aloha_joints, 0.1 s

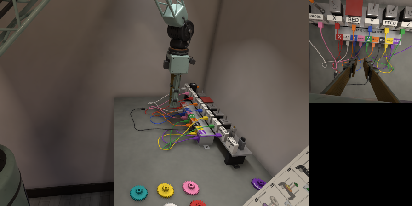R joints 13 40 100 -2 39 38, 801 -179 129, 1 -2 -100, -76 -65 1, 26. Torso joints 166. Base. Camera -18 -588 573, 75 48 -45, 56 -82 8
[0.220, 0.701, 1.751, -0.029, 0.676, 0.661, 0.15, 0.166, 0.000, 0.000, 0.000]

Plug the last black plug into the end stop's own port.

[0.155, 0.702, 1.751, -0.006, 0.685, 0.743, 0.15, 0.166, 0.000, 0.000, -0.001]
